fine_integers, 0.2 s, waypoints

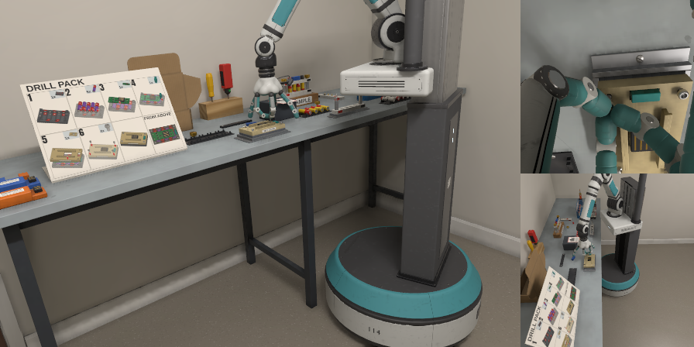R 428 247 869, 0 0 -100, -18 98 0, 3, tips 0 -9 132, 94 -30 143, 7 8 133, -6 7 133, -94 -31 143. Base. Camera -376 1472 1183, 54 -77 -34, -83 -55 -8
42767,24674,86858,2799,-31285,-47,335,0,-893,13229,9361,-3031,14261,692,825,13275,-631,687,13297,-9351,-3053,14291,0,0,0

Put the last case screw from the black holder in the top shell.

42812,24683,86670,2802,-31295,-68,0,0,-657,13078,9373,-3025,14252,393,580,13037,-279,391,12949,-9388,-3060,14259,-8,-15,-4
